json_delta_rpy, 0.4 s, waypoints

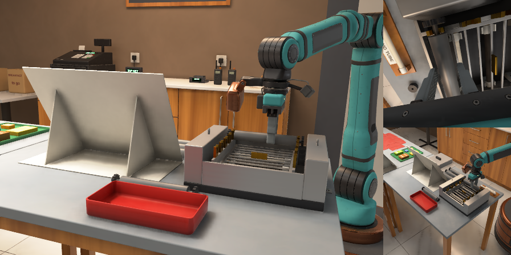R 667 3 77, 0 0 -100, 87 49 0, 37. Camera 1440 533 296, -65 -73 -21, -75 67 3

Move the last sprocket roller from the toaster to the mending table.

{"arm": {"position": {"x": -0.2, "y": 0.0, "z": -1.0}, "rotation": {"roll": 0.0, "pitch": -0.1, "yaw": 0.0}, "grip": 0.00}}
